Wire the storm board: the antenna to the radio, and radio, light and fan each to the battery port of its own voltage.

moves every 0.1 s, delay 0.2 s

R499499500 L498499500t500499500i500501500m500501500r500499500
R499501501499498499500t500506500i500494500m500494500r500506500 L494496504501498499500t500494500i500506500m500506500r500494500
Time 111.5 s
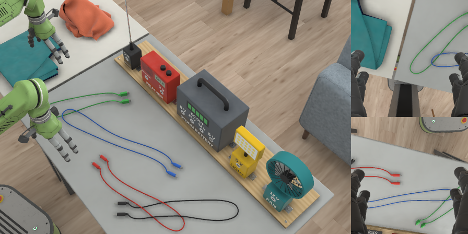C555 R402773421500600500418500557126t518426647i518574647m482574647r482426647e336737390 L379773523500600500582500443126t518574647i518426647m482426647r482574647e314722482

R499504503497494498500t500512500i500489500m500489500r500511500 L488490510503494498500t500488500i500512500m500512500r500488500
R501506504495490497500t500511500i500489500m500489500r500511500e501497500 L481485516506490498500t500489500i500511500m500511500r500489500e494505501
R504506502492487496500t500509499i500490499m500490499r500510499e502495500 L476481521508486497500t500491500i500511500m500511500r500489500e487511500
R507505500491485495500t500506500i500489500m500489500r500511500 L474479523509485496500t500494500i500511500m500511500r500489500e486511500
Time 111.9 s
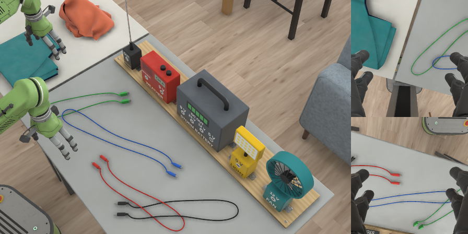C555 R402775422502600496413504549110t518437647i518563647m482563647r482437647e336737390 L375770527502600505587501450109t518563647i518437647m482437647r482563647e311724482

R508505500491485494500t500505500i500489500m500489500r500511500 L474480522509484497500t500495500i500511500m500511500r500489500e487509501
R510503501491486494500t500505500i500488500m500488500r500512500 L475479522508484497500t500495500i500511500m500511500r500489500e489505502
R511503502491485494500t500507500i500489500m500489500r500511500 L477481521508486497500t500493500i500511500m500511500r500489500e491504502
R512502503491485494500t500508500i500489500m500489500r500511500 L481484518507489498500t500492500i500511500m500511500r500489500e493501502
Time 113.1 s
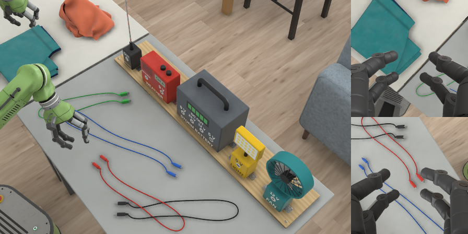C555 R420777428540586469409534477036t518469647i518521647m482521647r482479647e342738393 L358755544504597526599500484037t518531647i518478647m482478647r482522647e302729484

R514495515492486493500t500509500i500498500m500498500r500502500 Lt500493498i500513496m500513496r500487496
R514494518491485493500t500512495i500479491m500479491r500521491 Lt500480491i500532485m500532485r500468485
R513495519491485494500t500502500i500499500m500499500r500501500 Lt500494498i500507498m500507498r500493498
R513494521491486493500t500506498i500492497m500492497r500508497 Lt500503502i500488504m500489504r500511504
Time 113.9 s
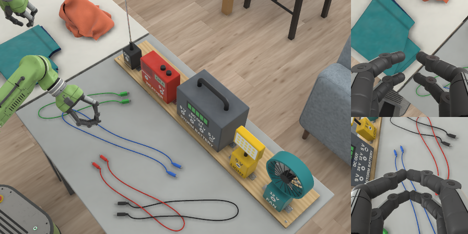C555 R433773445569567471436536432000t518490643i518503642m482506643r482494643e346740400 L358755544504597526599500484019t518518646i518483646m482483646r482517646e302729483

R510492528491485493500
R509493529491485493500
R508493531492486493500m500501500r500499500
R506493533492485493500
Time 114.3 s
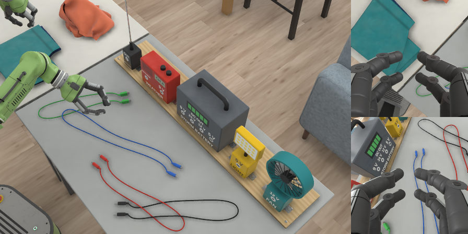C555 R438770457579557478454532417014t518485647i518515646m482515647r482485647e348740404 L358755544504597526599500484020t518518647i518482646m482482646r482518646e302729483

R505493534492485493500
R504493534492485493500
R503493535492485493500
R501494537492485493500
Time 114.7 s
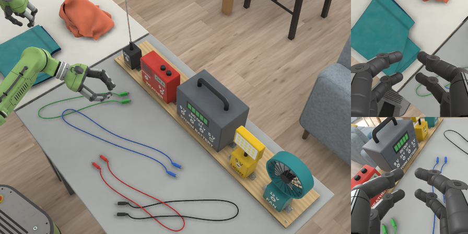C555 R442767474589545492479523405015t518484646i518516647m482516647r482484647e350740410 L358755544504597526599500484020t518518647i518482646m482482646r482518646e302729483

R500495537492485493500
R498495538492485492500
R496495539492485493500
R495497539493485494500
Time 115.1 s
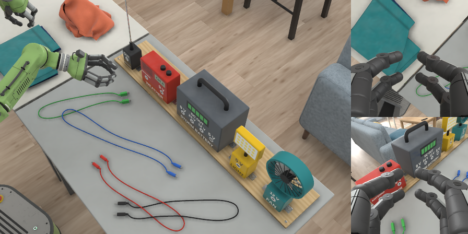C555 R442764491594534507503511401015t518484646i518516647m482516647r482484647e351740416 L358755544504597526599500484020t518518647i518482646m482482646r482518646e302729483

R494499538494486494500
R494502531496490496500
R494503523498493498500
R495502513
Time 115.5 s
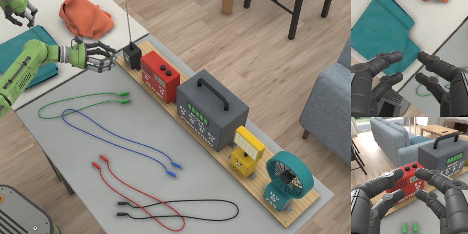C555 R440764508594528521522501402015t518484646i518516647m482516647r482484647e353738423 L357755544504597526599500484020t518518647i518482646m482482646r482518646e302729483

R498501504
R499499500
hold
hold
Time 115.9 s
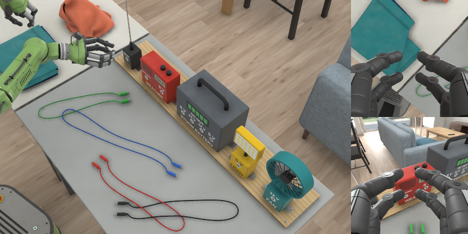C555 R439765512593528524525500403015t518484646i518516647m482516647r482484647e353738425 L357755544504597526599500484020t518518647i518482646m482482646r482518646e302729483

hold
hold
R499498498 L498498499
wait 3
R499500499 L499500499
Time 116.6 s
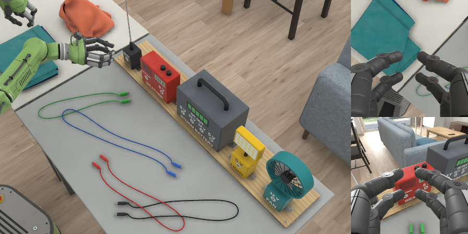C555 R439765511593528524525500403015t518484646i518516647m482516647r482484647e353738424 L357755544504597526599500484020t518518647i518482646m482482646r482518646e301729483

R499503500e500502501 L499503499e501503501
R499508500e500508501 L499508499e501508501
R500514499e500512501 L499514499e500513501
R500518499e501514502 L499518499e500515500
R499517499e501514502 L499517499e500515500
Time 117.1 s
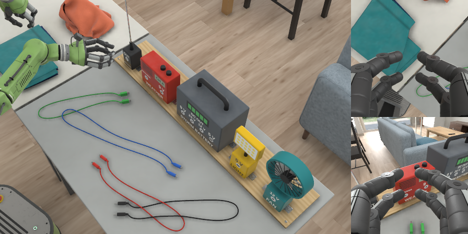C555 R439767511593528524525500403015t518484646i518516647m482516647r482484647e353740424 L357757544504597526599500484020t518518647i518482646m482482646r482518646e301731483

R499514499e501513502 L499515499e501514501
R499512499e501513501 L499512499e501513502
R499513499e501514502 L499513499e501513501
R499513499e501514502 L499513499e501513501
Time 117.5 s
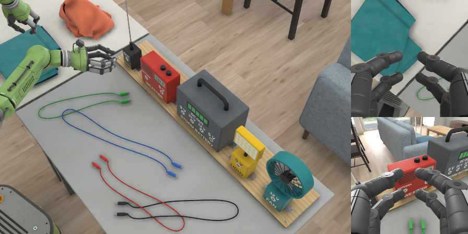C555 R439774511593528524525500403015t518484646i518516647m482516647r482484647e353746425 L357765544504597526599500484020t518518647i518482646m482482646r482518646e301737483

R499512500e500514501 L499513499e501513501
R499512500e501513502 L499512500e501513502
R499513499e500513501 L499513499e501513502
R500513499e501513501 L499513499e501513501
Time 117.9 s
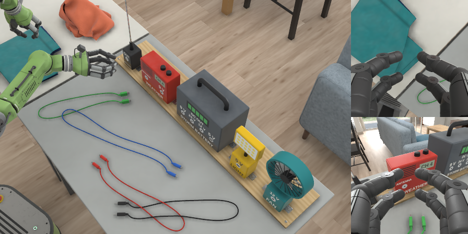C555 R439781511593528524525500403015t518484646i518516647m482516647r482484647e353754425 L357772544504597526599500484020t518518647i518482646m482482646r482518646e301745483

R500513499e500514501 L499514499e501513501
R499513499e501514501 L499513499e501514501
R499513499e501514501 L499513499e501514501
R499513499e500514501 L499513499e501513501
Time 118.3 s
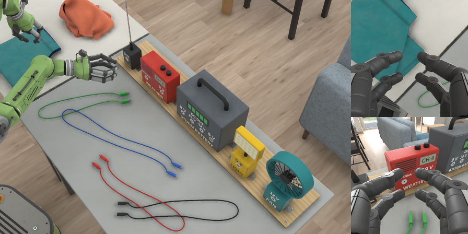C555 R439787511593528524525500403015t518484646i518516647m482516647r482484647e353760425 L357778544504597526599500484020t518518647i518482646m482482646r482518646e301751483

R499513499e501513502 L499513499e501513501
R499513500e501513502 L499513499e501513501
R499514500e500514501 L499514499e501513501
R500513499e500514501 L499513499e501513501
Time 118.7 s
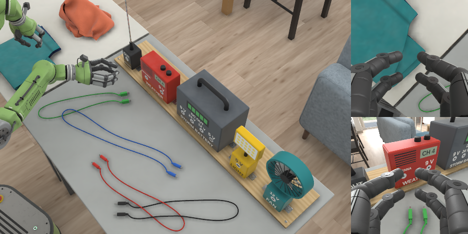C555 R439794511593528524525500403015t518484646i518516647m482516647r482484647e353766425 L357784544504597526599500484020t518518647i518482646m482482646r482518646e301757483

R500512499e501513501 L499512500e501513502
R499512499e501513501 L499512500e501513502
R499513499e501513501 L499514499e501514501
R499514499e501513502 L499514499e501514501
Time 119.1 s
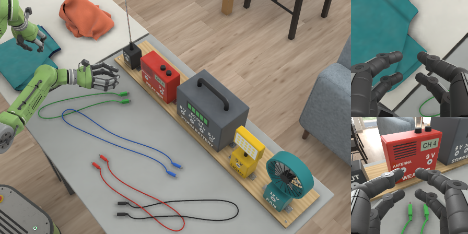C555 R439800511593528524525500403015t518484646i518516647m482516647r482484647e353772425 L357790544504597526599500484020t518518647i518482646m482482646r482518646e301764483

R499513499e501514501 L499512499e501513501
R499512500e500514501 L499512499e501512501
R500511500e500513501 L499512499e501512501
R500508499e500512501 L499509499e502511502
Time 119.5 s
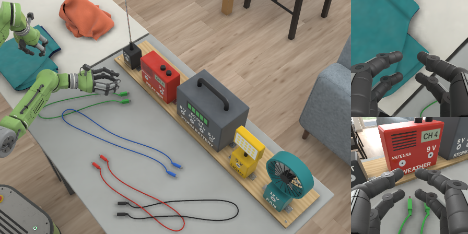C555 R439806511593528524525500403015t518484646i518516647m482516647r482484647e353778425 L357796544504596526599500484020t518518647i518482646m482482646r482518646e301770483

R499503499e500509500 Le502507502
Re500503501
hold
hold
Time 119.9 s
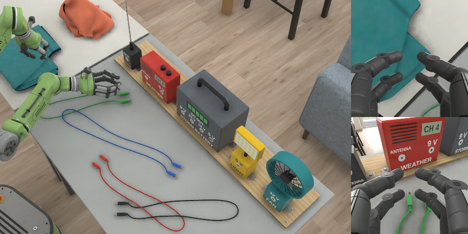C555 R439809511593528524525500403015t518484646i518516647m482516647r482484647e353782424 L357799544504597526599500484020t518518647i518482646m482482646r482518646e301773483

Re500500501 Le501500501
hold
hold
R501511500
R502522500
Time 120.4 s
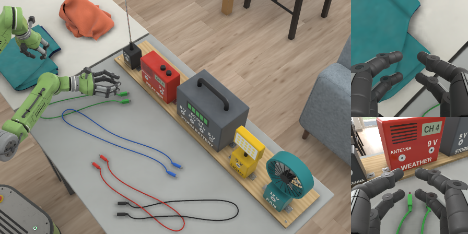C555 R439809511593528524525500403015t518484646i518516647m482516647r482484647e353782424 L357799544504597526599500484020t518518647i518482646m482482646r482518646e301773483

R502527500
R501526500
R500520500
R499512499
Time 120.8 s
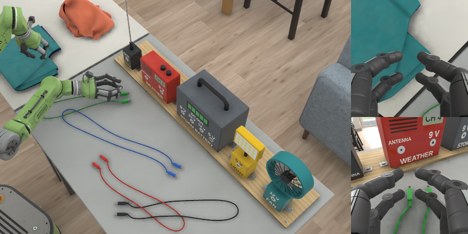C555 R440817512593528524525500403015t518484646i518516647m482516647r482484647e354783426 L357799544504597526599500484020t518518647i518482646m482482646r482518646e301773483

R499506499
hold
hold
hold
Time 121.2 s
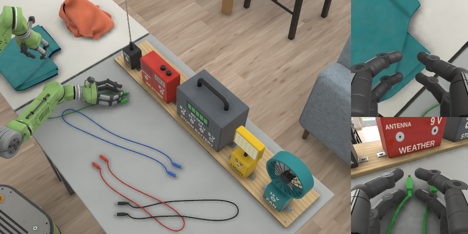C555 R440823512593527524525500403015t518484646i518516647m482516647r482484647e354783428 L357799544504597526599500484020t518518647i518482646m482482646r482518646e301773483

hold
R499499499t500505500i500495500m500495500r500505500
hold
Rt500505500i500495500m500494500r500505500
Rt500505500i500495500m500494500r500506500
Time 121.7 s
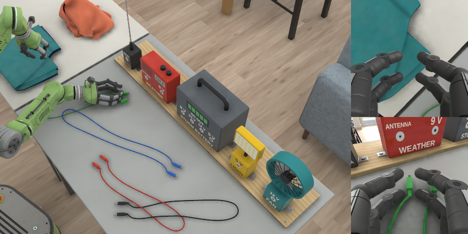C555 R440823512593528524525500403013t518486647i518515647m482515647r482485647e354783428 L357799544504597526599500484020t518518647i518482646m482482646r482518646e301773483

Rt500505500i500495500m500494499r500506500
Rt500505500i500495500m500498499r500501500
Rt500505500i500495500r500500499
Rt500505500i500494500
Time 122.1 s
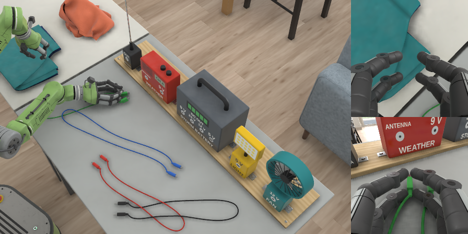C555 R440823512593528524525500403000t518493647i518508647m482511648r482490648e354783428 L357799544504597526599500484020t518518647i518482646m482482646r482518646e301773483

Rt500506499i500493499
Rt500505497i500492496m500493497r500508497
Rt500513493i500481490m500482492r500519492
Rt500520488i500471482m500472485r500528485
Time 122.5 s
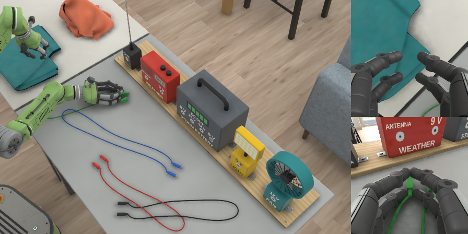C555 R440823512593528524525500403000t518495648i518507649m482511647r482490647e354783428 L357799544504597526599500484020t518518647i518482646m482482646r482518646e301773483

Rt500524485i500466477m500466480r500533480
hold
Rt500523486
Rr500530481
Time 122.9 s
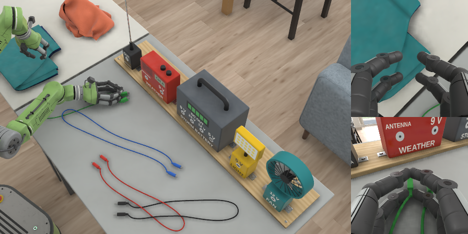C555 R440823512593528524525500403000t518497646i518506647m482510647r482494646e354783428 L357799544504597526599500484020t518518647i518482646m482482646r482518646e301773483

hold
R498493500
R496481500
R488474502500497499500
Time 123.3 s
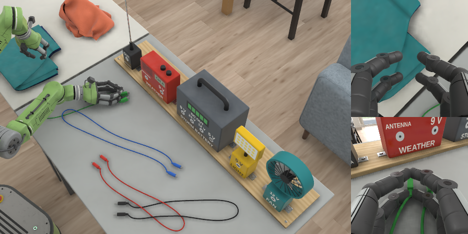C555 R440823512593528524525500403000t518497646i518506647m482509646r482494646e354783427 L357799544504597526599500484020t518518647i518482646m482482646r482518646e301773483

R475475505500492499500
R465482507500487500500
R463490507501484500500
R464495508501482499500
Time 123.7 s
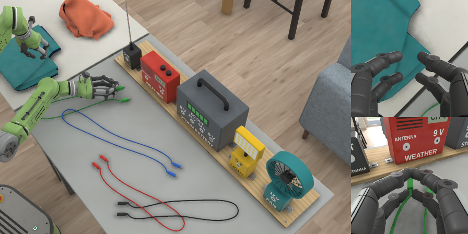C555 R432813514591528532533500406000t518497646i518506647m482509646r482494646e349784420 L357799544504597526599500484020t518518647i518482646m482482646r482518646e301773483

R465498508500482499500
R465499508500481500500
R465499507500481500500
R465500507500481500500
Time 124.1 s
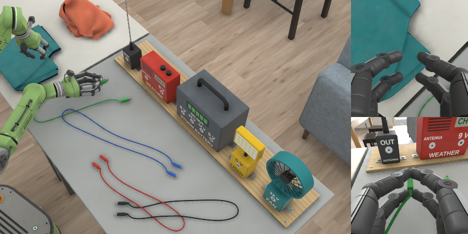C555 R416812518579527554557500418000t518497646i518506647m482509646r482494646e345787408 L357799544504597526599500484020t518518647i518482646m482482646r482518646e301773483

R465501508500481500500
R467503508501482500500
R470506507501483500500
R477510506500487500500
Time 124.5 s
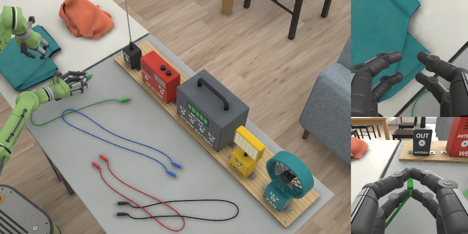C555 R400812522561528574577500437000t518497646i518506647m482509646r482494646e342786400 L357799544504597526599500484020t518518647i518482646m482482646r482518646e301773483

R487514503500492500500
R494513501500495500500
hold
hold
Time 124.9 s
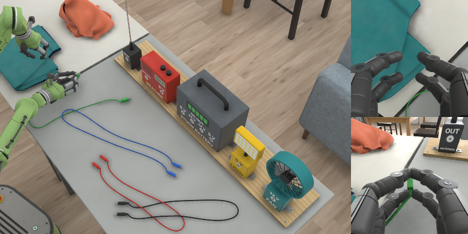C555 R392816524549527583586500449000t518497646i518506647m482509646r482494646e342786399 L357799544504597526599500484020t518518647i518482646m482482646r482518646e301773483

hold
R499506499
R499511499
R500512500
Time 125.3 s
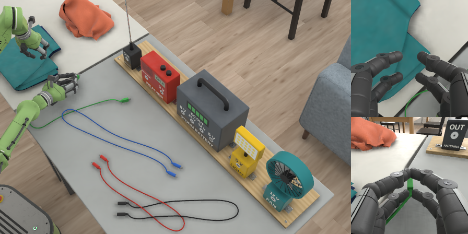C555 R391818524547527584587500451000t518497646i518506647m482509646r482494646e342787398 L357799544504597526599500484020t518518647i518482646m482482646r482518646e301773483

R500510500i500466478
R499506499t500514491i500476485m500476487r500521488
Rt500499498i500495495m500493496r500504497
Rt500488500i500509499m500506500r500491501
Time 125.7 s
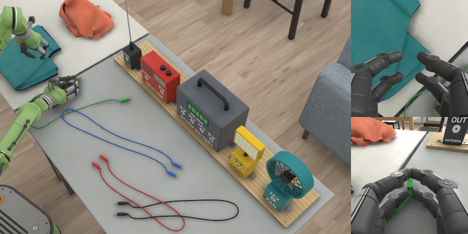C555 R391823524547527584587500451000t518497646i518506647m482509646r482494646e342789399 L357799544504597526599500484020t518518647i518482646m482482646r482518646e301773483

Rt500488501i500511500m500508500r500489501
Rt500491501m500508501r500490501
Rm500504500r500495500
Rm500501500r500499500
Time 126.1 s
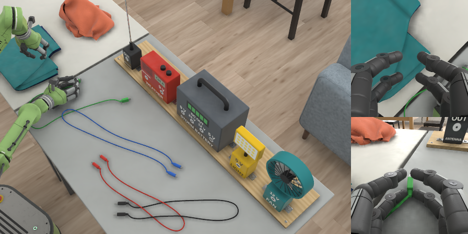C555 R391823524547527584587500451013t518485647i518514646m482515646r482485647e342789399 L357799544504597526599500484020t518518647i518482646m482482646r482518646e301773483

hold
hold
R502488499t500502499i500497499m500497499r500503499
R506478497500501500500t500508497i500489496m500489496r500511496
R517475491500506500500t500514494i500480491m500480491r500520491
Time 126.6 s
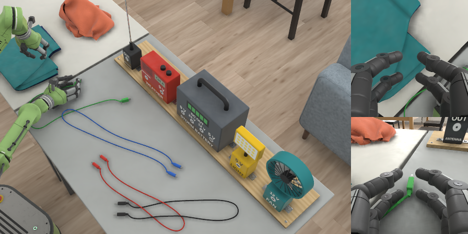C555 R391823524547527584587500451017t518483647i518517647m482517646r482483647e342788399 L357799544504597526599500484020t518518647i518482646m482482646r482518646e301773483

R528477487500511500500t500498501i500503501m500502501r500498501
R534481485500514500500i500509504
R536485484500517500500
R537488484500518500500m500504502
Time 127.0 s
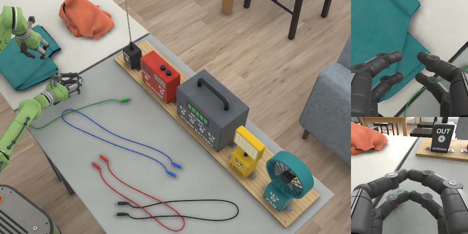C555 R401813520556528578581500442004t518489645i518509644m482509644r482491644e342785399 L357799544504597526599500484020t518518647i518482646m482482646r482518646e301773483

R536489484500518499500
R537489484500518499500
R537490484500518500500
R537491484500518500500
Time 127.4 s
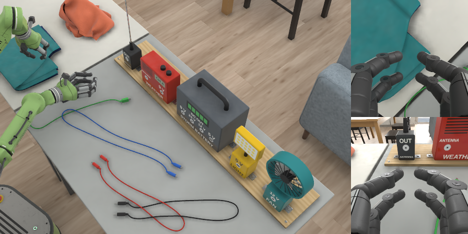C555 R418808513574527561564500423014t518484646i518515646m482516647r482485646e345785403 L357799544504597526599500484020t518518647i518482646m482482646r482518646e301773483

R536492485500517500500
R534496486500516500500
R530500487500515500500
R519507491500510500500
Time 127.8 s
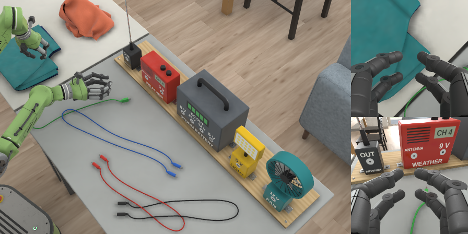C555 R434805506587528541543500410015t518484646i518515646m482516647r482485646e349784411 L357799544504597526599500484020t518518647i518482646m482482646r482518646e301773483

R508510496
R501508498500502500500
hold
hold
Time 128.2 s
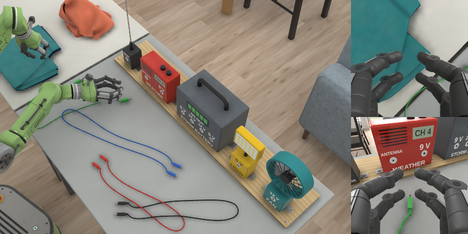C555 R442808503591528531532500405015t518484646i518515646m482516647r482485646e351784414 L357799544504597526599500484020t518518647i518482646m482482646r482518646e301773483

R499499500
hold
hold
R499511500
R499522501500501499500
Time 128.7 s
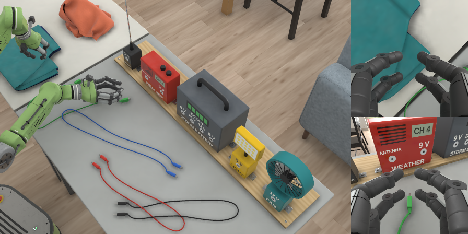C555 R442808503591528530531500405015t518484646i518515646m482516647r482485646e351784415 L357799544504597526599500484020t518518647i518482646m482482646r482518646e301773483

R499527501
R499526501500501500500
R499521500
R499513499
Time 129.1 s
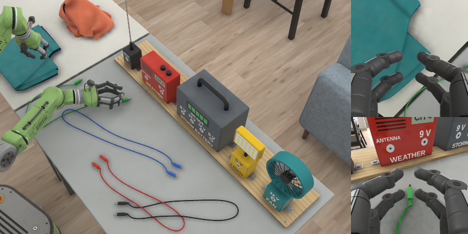C555 R442819504592527528529500404015t518484646i518515646m482516647r482485646e352785417 L357799544504597526599500484020t518518647i518482646m482482646r482518646e301773483

R499506499
hold
hold
hold
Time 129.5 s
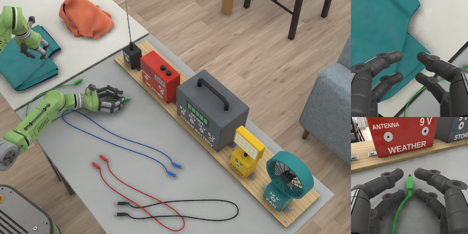C555 R442823504592527528529500404015t518484646i518515646m482516647r482485646e352786418 L357799544504597526599500484020t518518647i518482646m482482646r482518646e301773483

Rt500505500i500495500m500494500r500504500
hold
Rt500505500i500495500m500494500r500504500
Rt500505500i500495500m500494499r500504500
Rt500505500i500495500m500494499r500504500
Rt500505500i500495500m500499500r500499500
